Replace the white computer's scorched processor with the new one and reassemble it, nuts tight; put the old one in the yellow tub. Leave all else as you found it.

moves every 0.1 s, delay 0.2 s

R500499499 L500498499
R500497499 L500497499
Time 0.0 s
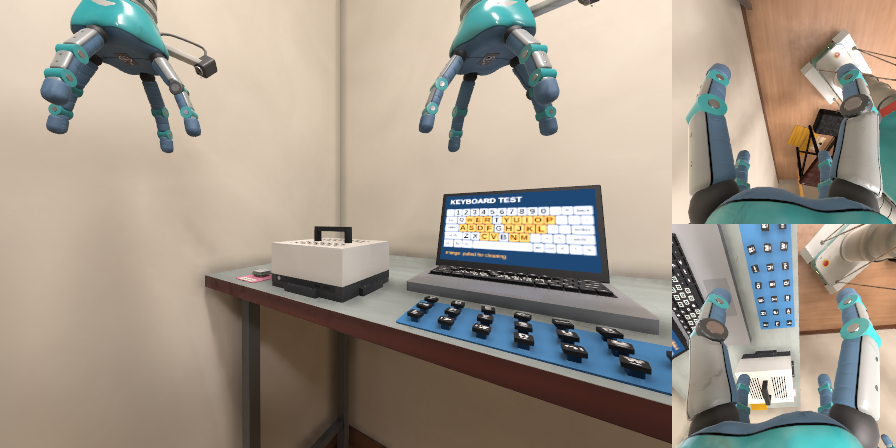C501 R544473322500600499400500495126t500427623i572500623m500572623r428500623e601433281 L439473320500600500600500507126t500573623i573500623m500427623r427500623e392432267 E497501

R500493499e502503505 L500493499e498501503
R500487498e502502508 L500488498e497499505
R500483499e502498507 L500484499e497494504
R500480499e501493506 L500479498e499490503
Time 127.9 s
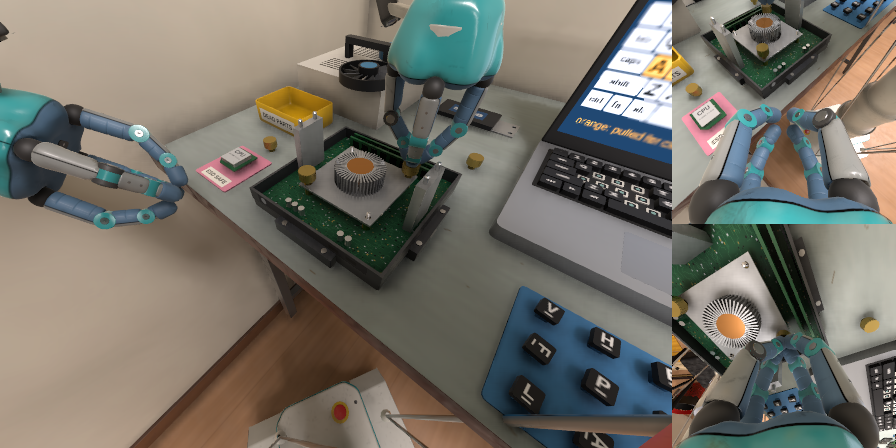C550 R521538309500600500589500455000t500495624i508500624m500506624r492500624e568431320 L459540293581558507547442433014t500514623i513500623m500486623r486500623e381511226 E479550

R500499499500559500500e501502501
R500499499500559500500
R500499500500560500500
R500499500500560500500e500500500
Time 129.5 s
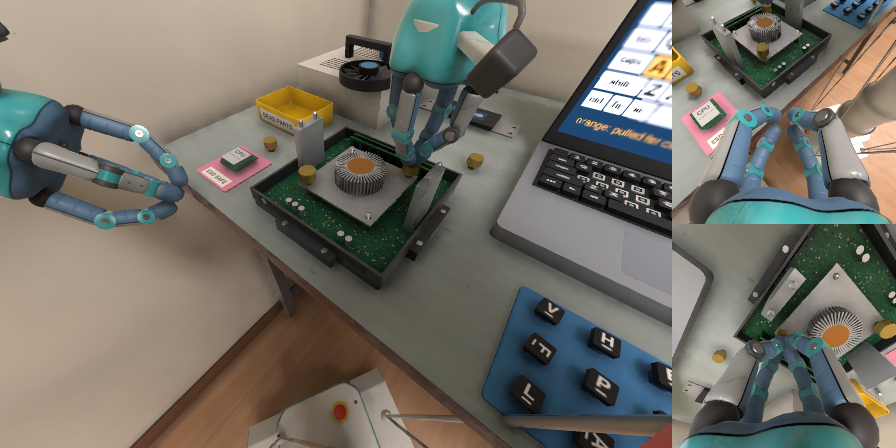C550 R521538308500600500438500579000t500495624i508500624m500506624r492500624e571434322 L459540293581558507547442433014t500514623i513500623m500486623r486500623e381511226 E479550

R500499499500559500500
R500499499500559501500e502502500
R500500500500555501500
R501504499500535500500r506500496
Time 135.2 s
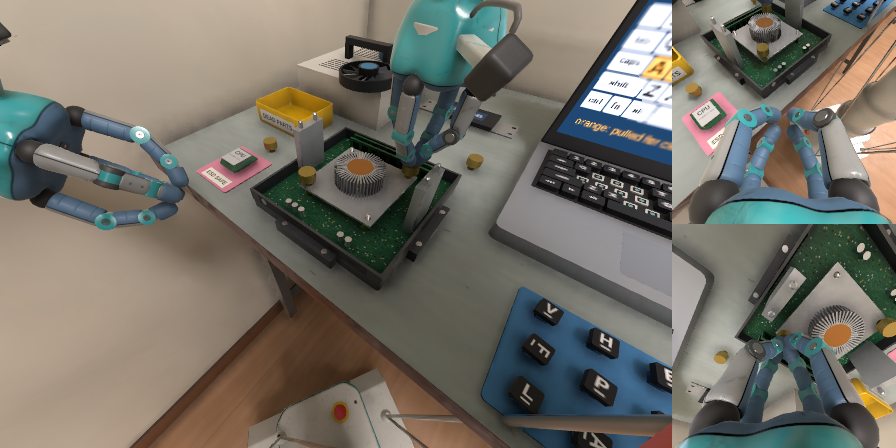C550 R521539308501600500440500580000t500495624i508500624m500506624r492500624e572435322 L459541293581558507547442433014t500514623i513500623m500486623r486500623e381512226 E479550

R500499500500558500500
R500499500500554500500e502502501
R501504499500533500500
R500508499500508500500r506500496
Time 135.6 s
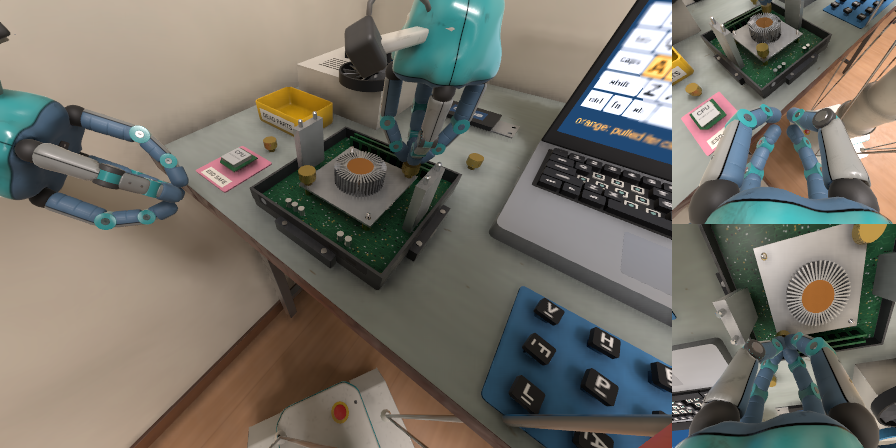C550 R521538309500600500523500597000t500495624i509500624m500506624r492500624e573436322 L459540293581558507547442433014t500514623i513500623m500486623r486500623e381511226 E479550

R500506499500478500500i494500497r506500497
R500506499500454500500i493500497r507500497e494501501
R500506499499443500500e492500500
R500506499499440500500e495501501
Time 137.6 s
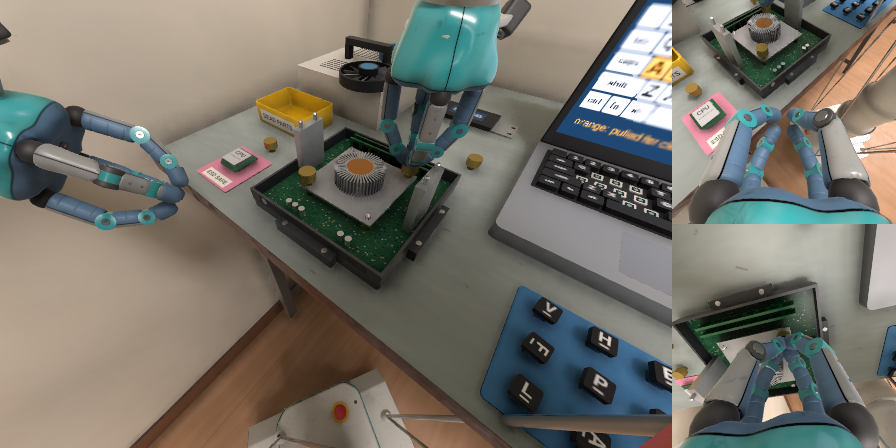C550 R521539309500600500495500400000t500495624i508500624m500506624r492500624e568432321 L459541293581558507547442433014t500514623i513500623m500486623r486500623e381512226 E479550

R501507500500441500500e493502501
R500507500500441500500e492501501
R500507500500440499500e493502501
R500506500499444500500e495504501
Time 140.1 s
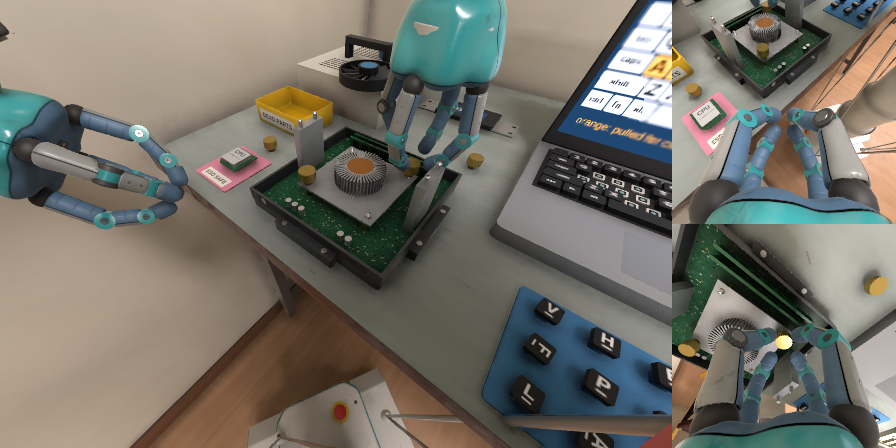C550 R521539308500600500569500428026t500480623i520500623m500520623r480500623e567430320 L459540293581558507547442433014t500514623i513500623m500486623r486500623e381511226 E479550

R500509499
R500507499e500510504
Re502508503
hold
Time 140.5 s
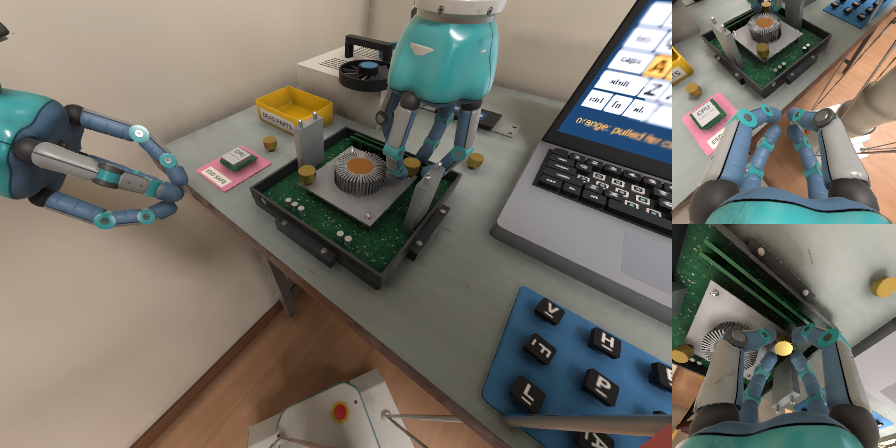C550 R521542308500600500569500428027t500480623i520500623m500520623r480500623e566433321 L459540293581558507547442433014t500514623i513500623m500486623r486500623e381511226 E479550

R500499500
hold
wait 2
Rt500505500i495500500m500494500r505500500
hold
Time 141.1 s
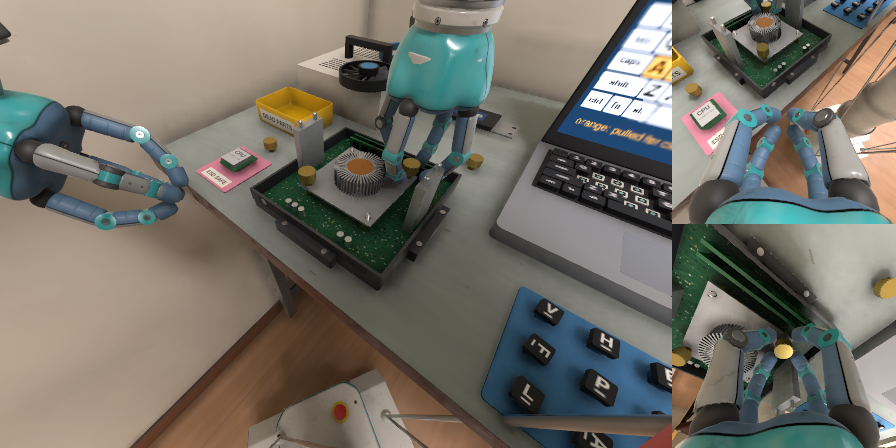C550 R521543308500600500569500428027t500480623i520500623m500520623r480500623e567435322 L459541293581558507547442433014t500514623i513500623m500486623r486500623e381511226 E479550

Rt500505500i495500500m500494500r505500500
Rt500505500i495500500m500494500r506500500
Rt500505500i495500500m500494500r506500500
Rt500500499i494500500m500499499r501500500
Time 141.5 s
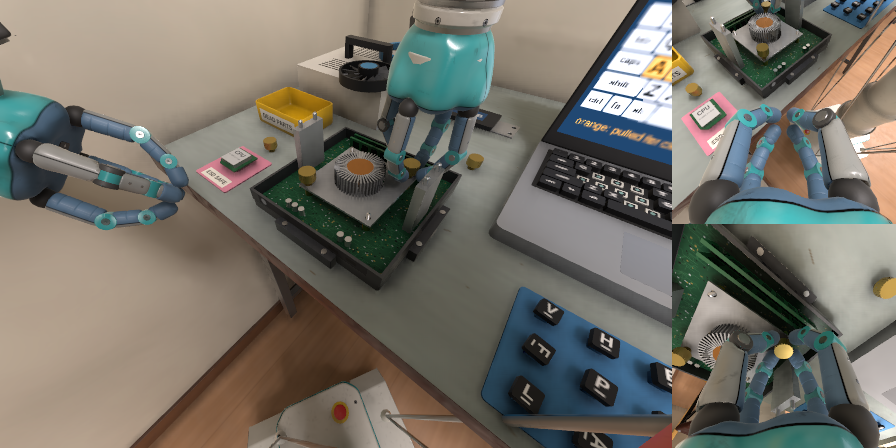C550 R521543308500600500569500428016t500485624i515500623m500515624r485500624e567435322 L459541293581558507547442433014t500514623i513500623m500486623r486500623e381511226 E479550

Rt500504498i495500497m500493496r506500497
Rt500509495i489500493m500486492r512500493
Rt500513494i484500490m500481490r518500490
Rt500512494m500482490
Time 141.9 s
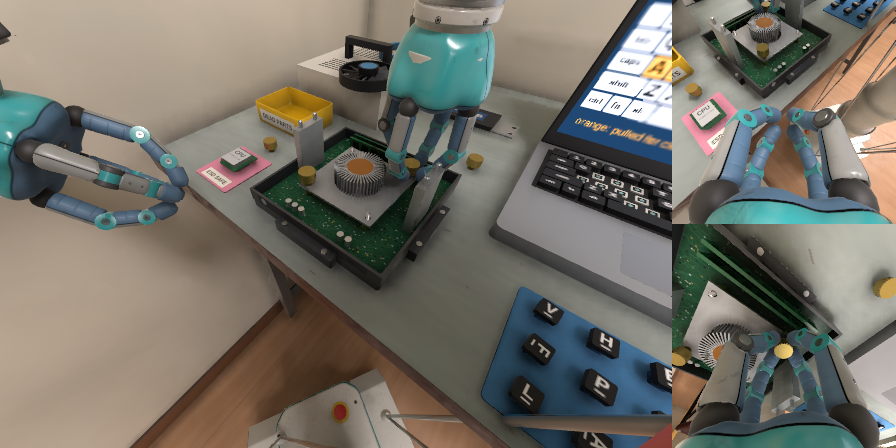C550 R521543308500600500569500428015t500485623i514500624m500514624r486500624e567435322 L459541293581558507547442433014t500514623i513500623m500486623r486500623e381511226 E479550

R500498499500495500500
R500498499500488500500
R501497499500485500500
R501495499500486500500
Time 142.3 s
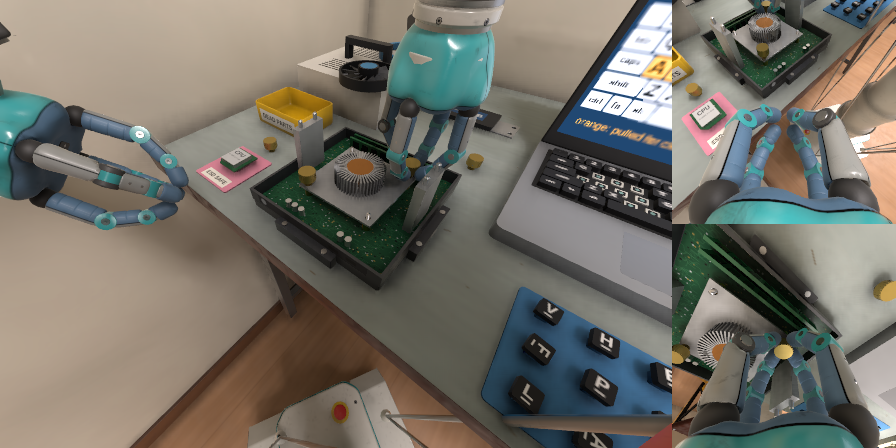C550 R521543308500600500573500432013t500486623i513500623m500513623r487500623e567435322 L459541293581558507547442433014t500514623i513500623m500486623r486500623e381511226 E479550

R500495500500491500500
R500497500501496500500
hold
hold
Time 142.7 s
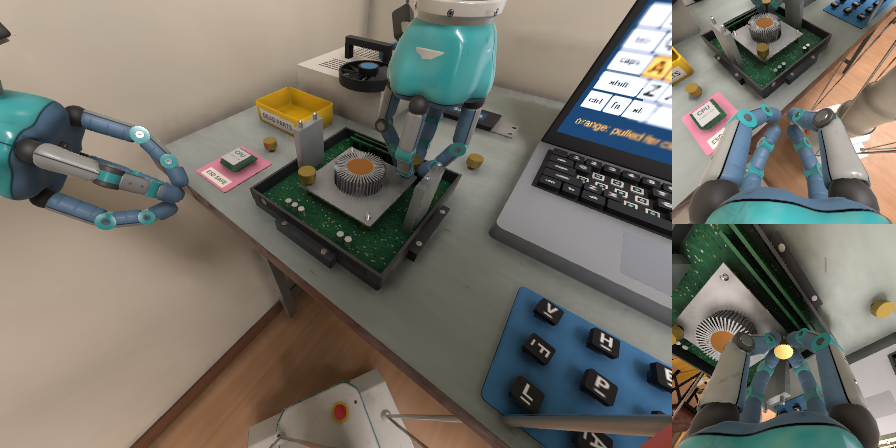C550 R521542308500600500584500445013t500486623i513500623m500513623r487500623e567434322 L459541293581558507547442433014t500514623i513500623m500486623r486500623e381511226 E479550

R501493499500502500500
R503488501500506500500
R510489506500516501500
R518492510500526501500e530503498
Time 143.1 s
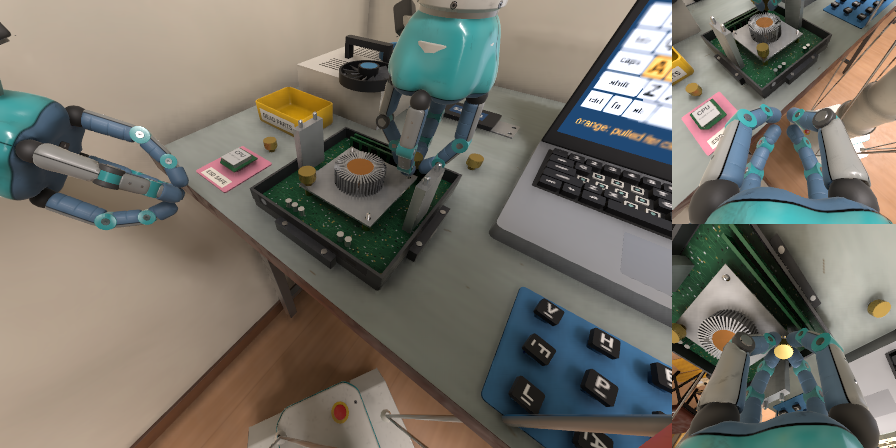C550 R522540309500600500583500444013t500486623i513500623m500513623r487500623e567433321 L459541293581558507547442433014t500514623i513500623m500486623r486500623e381511226 E479550

R522495514500535500500e533506498
R523499515499541500500
R521501514500543500500e531512498
R520501513500544500500e530513497
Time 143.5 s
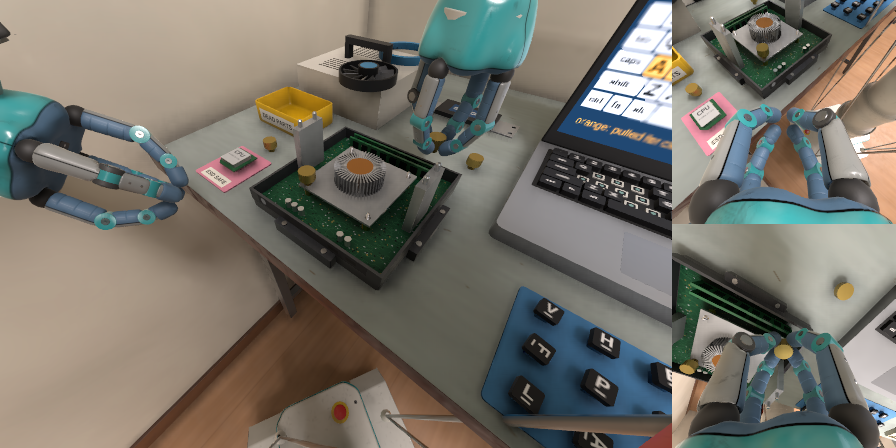C550 R529538314500600500551500414013t500486623i513500623m500513623r487500623e578433320 L459540293581558507547442433014t500514623i513500623m500486623r486500623e381511226 E479550

R520502513500544500500e524507495
R519502512500543500500
R518501511500543500500
R519502512500544500500
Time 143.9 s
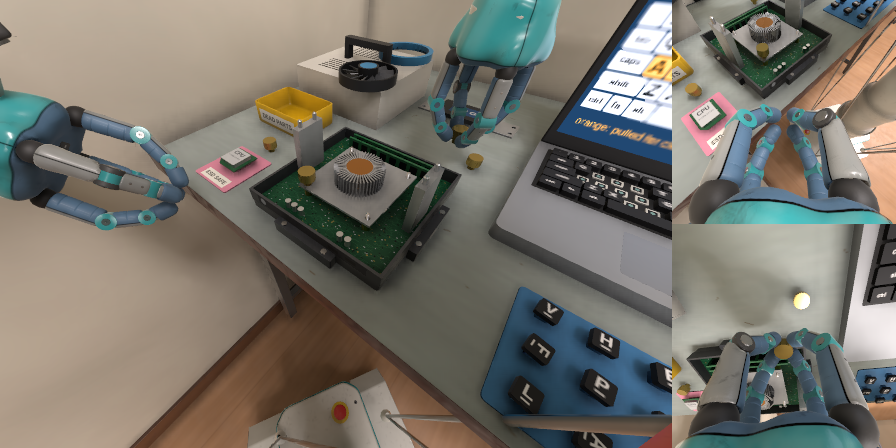C550 R538539320500600500487500401013t500486623i513500623m500513623r487500623e591437318 L459540293581558507547442433014t500514623i513500623m500486623r486500623e381511226 E479550

R520503512500544500500e520509494
R520504512500544500500e520512494
R521506514500543500500e517509494
R521509514500542500500e513507495
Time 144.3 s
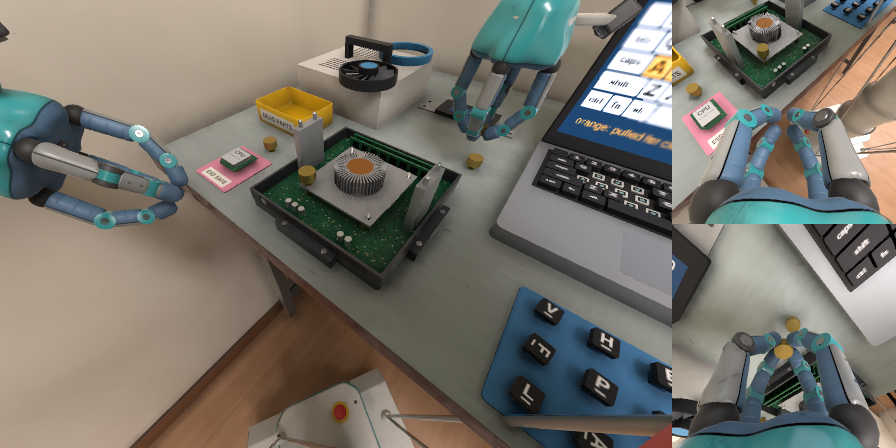C550 R547541325500600500428500430013t500486623i513500623m500513623r487500623e600440316 L459540293581558507547442433014t500514623i513500623m500486623r486500623e381512226 E479550

R517514511500536500500e508509498
R512517507500528500500e501511502
R506515503500516500500
R501511500
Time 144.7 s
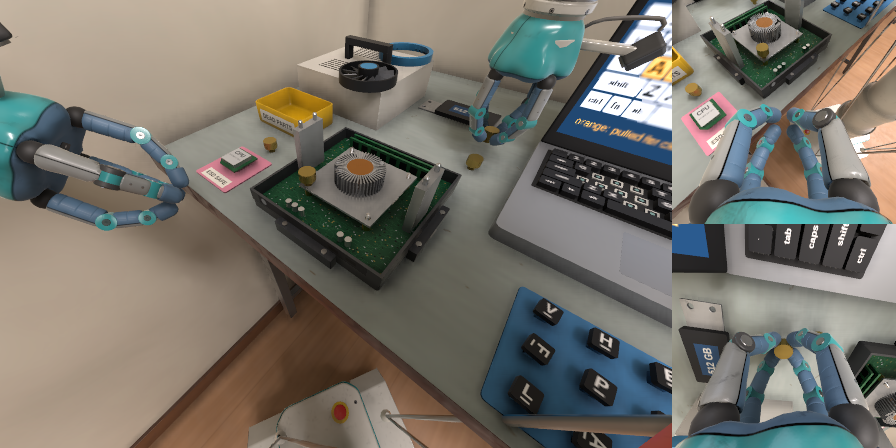C550 R555546330500600500402500481013t500486623i513500623m500513623r487500623e606443314 L459541293581558507547442433014t500514623i513500623m500486623r486500623e381511226 E479550

R499506499
hold
hold
R500499500500500500500t500509495i488500494m500487493r513500493
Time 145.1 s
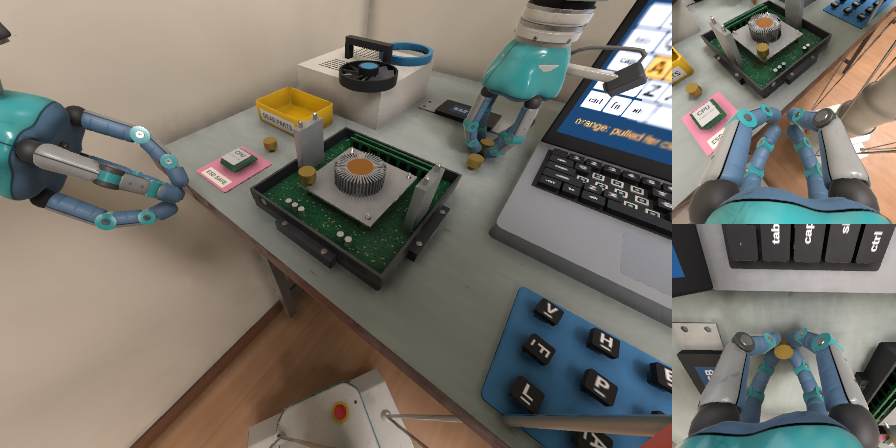C550 R556551331500600500400500490013t500486623i513500623m500513623r487500623e605447315 L459541293581558507547442433014t500514623i513500623m500486623r486500623e381512226 E479550

Rt500503498i496500498m500495498r505500498
Rt500499500i501500500m500501500r499500500
Rt500498500i502500500m500502500r498500500
Rt500497500i503500500m500503500r497500500
Rt500496500i504500500m500504500r496500500
Rt500495500i505500500m500506500r495500500
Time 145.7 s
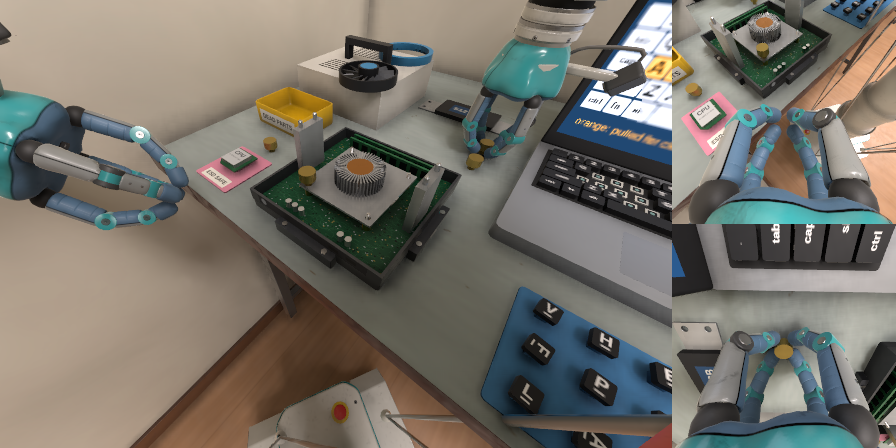C550 R556551331500600500400500490016t500485623i515500623m500515624r485500624e605447315 L459541293581558507547442433014t500514623i513500623m500486623r486500623e381512226 E479550

hold
Rt500498500
hold
hold
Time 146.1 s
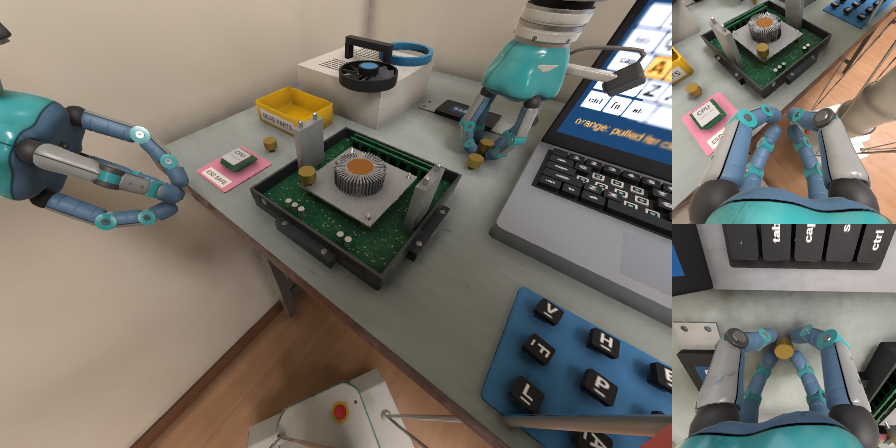C550 R556551331500600500400500490026t500480623i520500623m500520624r481500623e605447315 L459541293581558507547442433014t500514623i513500623m500486623r486500623e381511226 E479550

R501497499
R501494499
R500489499
R499485499500501500500
R496483497500505500500
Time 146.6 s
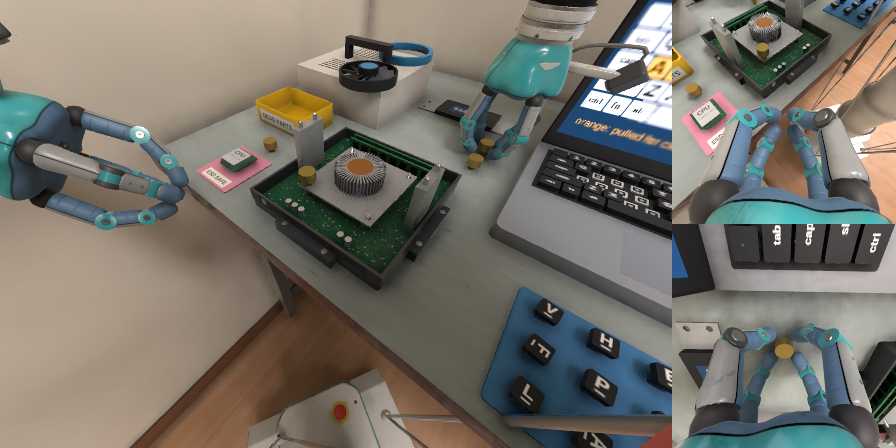C550 R556550331500600500400500490028t500479623i521500623m500521624r480500623e605446315 L459541293581558507547442433014t500514623i513500623m500486623r486500623e381511226 E479550

R490483495500510500500
R478485491500518500500
R468488487500526500500
R462491484500534500500e470495514
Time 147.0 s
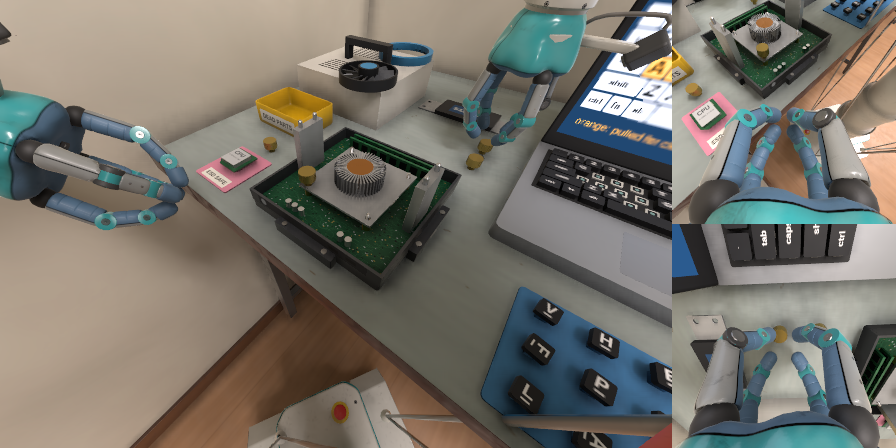C550 R554543330500600500400500498028t500479623i521500623m500521624r480500623e606443313 L459541293581558507547442433014t500514623i513500623m500486623r486500623e381512226 E479550

R459492482500541500500e463497515
R460493483500544500500e464498513
R462494484500545500500e466500511
R463494484500545501500e466501509
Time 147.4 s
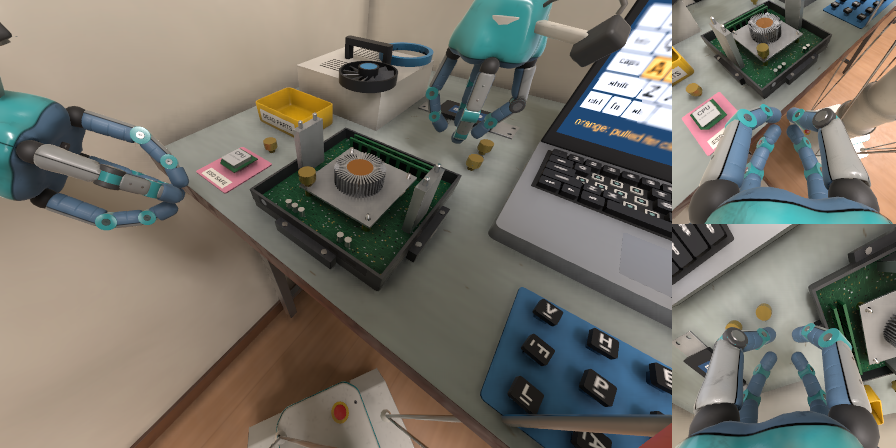C550 R538540324501600500411500546028t500479623i521500623m500521624r480500623e594441319 L459541293581558507547442433014t500514623i513500623m500486623r486500623e381512226 E479550

R463494484500545501500e465500507
R463494484500545500500e464500506
R462494484499545500500e463501504
R461494484500543501500e463501502
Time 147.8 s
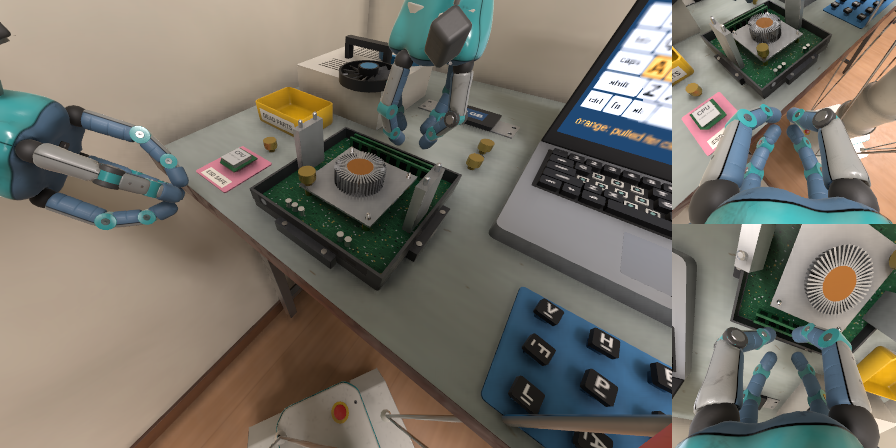C550 R521537317500600500459500591028t500479623i521500623m500521624r480500623e578441323 L459540293581558507547442433014t500514623i513500623m500486623r486500623e381511226 E479550

R462494483500540500500e461499499
R465494485500533500500
R470495487500525501500
R477496490500518501500
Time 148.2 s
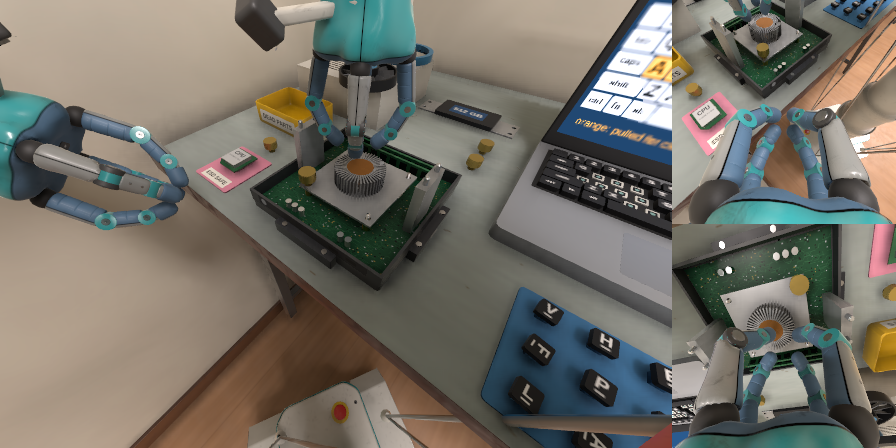C550 R504535310501600500522500598028t500479623i521500623m500521624r480500623e561441324 L459541293581558507547442433014t500514623i513500623m500486623r486500623e381511226 E479550

R483497492500512500500
R491497495
hold
R501499500
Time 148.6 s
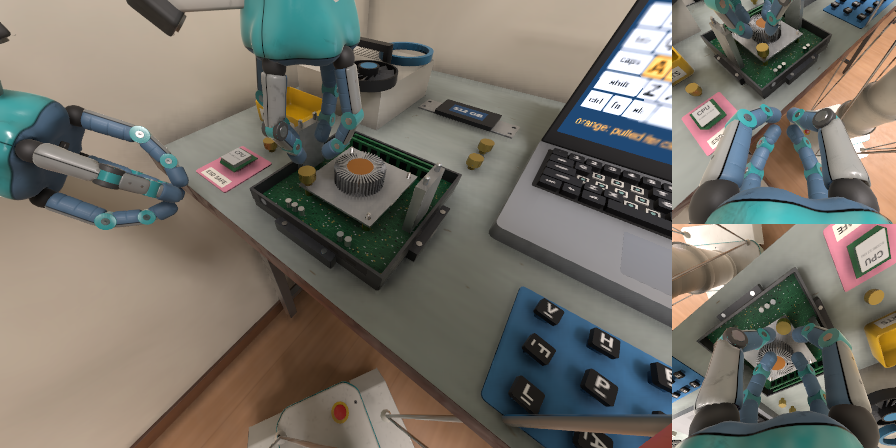C550 R492534306500600500549500587028t500479623i521500623m500521624r480500623e551441322 L459540293581558507547442433014t500514623i513500623m500486623r486500623e381511226 E479550

hold
hold
hold
R500500499t500505500i495500500m500494500r506500500
